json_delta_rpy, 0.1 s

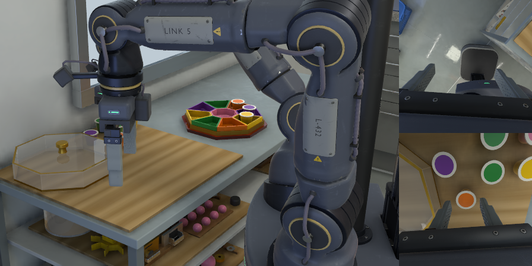R 524 -418 69, -1 0 -100, -51 -86 0, 52. L 386 199 265, 0 0 -100, 0 -100 0, 110. Base. Camera 202 1103 705, 6 -92 -39, -100 -7 2

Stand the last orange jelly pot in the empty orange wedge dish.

{"right": {"position": {"x": 0.0, "y": -0.1, "z": -4.0}}}
